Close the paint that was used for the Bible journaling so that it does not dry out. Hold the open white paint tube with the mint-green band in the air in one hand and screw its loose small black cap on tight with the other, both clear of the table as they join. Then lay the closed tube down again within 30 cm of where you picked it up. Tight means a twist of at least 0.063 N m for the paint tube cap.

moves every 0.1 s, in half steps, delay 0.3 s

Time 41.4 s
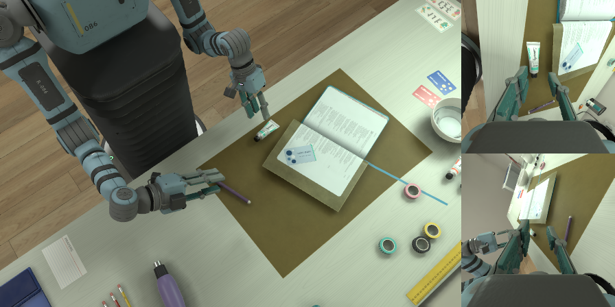C566 R486728336584541537487580442032e401713362 L517742396529590467571457445038e474727454

hold
hold
hold
hold
hold
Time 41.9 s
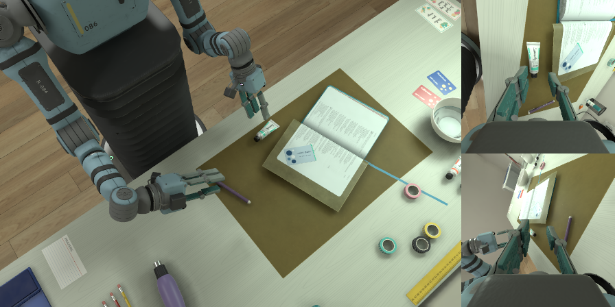C566 R486728336584541537487580442032e401713362 L517742396529590467571457445038e474727454

done
